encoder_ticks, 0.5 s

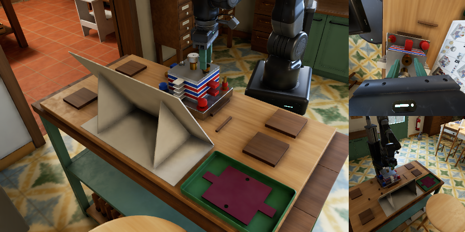R joints 24 17 88 0 75 -113, 408 -229 186, 0 0 -100, 100 -3 0, 39. Torso joints 328. Base. Camera 1228 34 645, -71 -34 -62, -39 92 -6
2325,2242,3055,2048,2896,764,39,328,0,0,2048

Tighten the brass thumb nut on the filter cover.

2325,2251,3070,2048,2873,430,2,328,0,0,2048
